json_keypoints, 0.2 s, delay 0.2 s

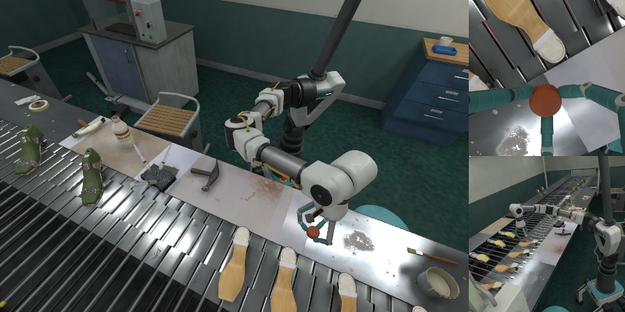R 658 -342 971, 0 0 -100, -97 24 0, 30, tips 0 -23 199, 18 10 199, -18 11 199. Base. Camera 866 -678 1631, -64 22 -73, 30 95 2
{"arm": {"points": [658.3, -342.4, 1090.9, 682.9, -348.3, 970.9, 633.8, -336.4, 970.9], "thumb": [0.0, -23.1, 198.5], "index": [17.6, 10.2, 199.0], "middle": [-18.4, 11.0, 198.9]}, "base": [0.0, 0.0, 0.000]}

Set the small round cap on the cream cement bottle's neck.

{"arm": {"points": [650.5, -405.2, 1121.3, 666.4, -412.2, 1001.3, 632.8, -400.1, 1001.4], "thumb": [0.0, -3.4, 192.5], "index": [-5.3, -6.5, 189.0], "middle": [5.1, -5.7, 188.9]}, "base": [-0.1, 0.2, 0.000]}
